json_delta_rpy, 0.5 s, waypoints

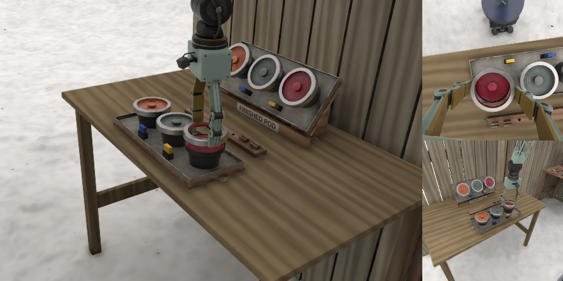R 786 -229 118, 0 0 -100, 27 96 0, 125. Base. Camera 106 -1147 679, 54 70 -46, 81 -59 5

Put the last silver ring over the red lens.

{"arm": {"position": {"x": -0.5, "y": -0.3, "z": -29.5}, "rotation": {"roll": 0.0, "pitch": 0.2, "yaw": 0.0}, "grip": 0.66}, "base": {"forward": -0.5, "left": 0.0, "turn_left": 0.0}}
